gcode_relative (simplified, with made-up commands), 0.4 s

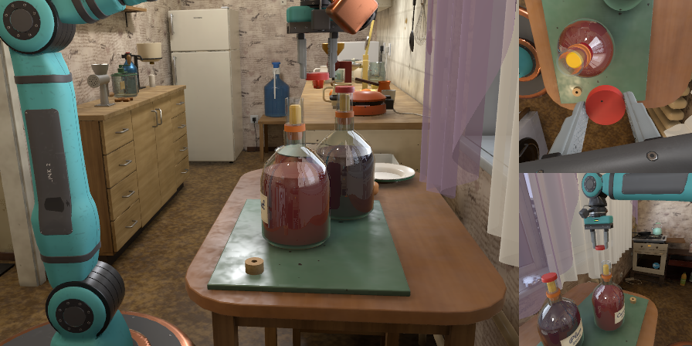R 551 146 374, 0 0 -100, 92 38 0, 44. Camera 762 -828 442, -31 91 -26, 95 32 -3

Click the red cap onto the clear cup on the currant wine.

G91 G1 X-36.8 Y21.6 Z-10.4 A-0.1 B-0.1 C0.0 S34.2
